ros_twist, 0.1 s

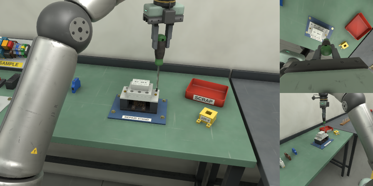R 577 -238 251, 0 0 -100, 47 -88 0, 31. Camera -161 -262 535, 84 9 -54, 14 -99 4

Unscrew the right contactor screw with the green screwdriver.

twist: {linear: {x: -0.001, y: 0.001, z: -0.016}, angular: {x: 0.02, y: 0.01, z: -1.77}}
gripper: {position: 0.022}
